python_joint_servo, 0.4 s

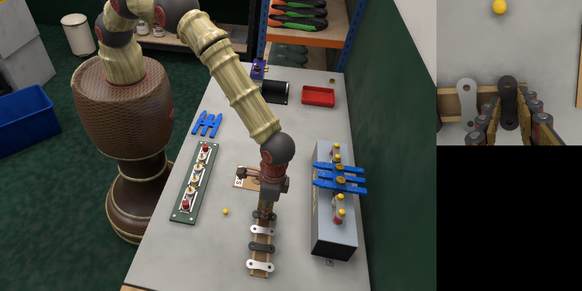R joints 38 49 23 56 0 52 -36, 623 -465 833, 0 0 -100, 3 100 0, 21. Torso joints 222. Base. Camera 562 -970 1623, -11 69 -72, 99 16 0
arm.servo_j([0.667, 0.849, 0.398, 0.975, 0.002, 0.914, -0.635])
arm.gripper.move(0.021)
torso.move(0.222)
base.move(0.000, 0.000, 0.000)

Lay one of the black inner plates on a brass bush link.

arm.servo_j([0.667, 0.825, 0.396, 0.987, 0.003, 0.928, -0.652])
arm.gripper.move(0.000)
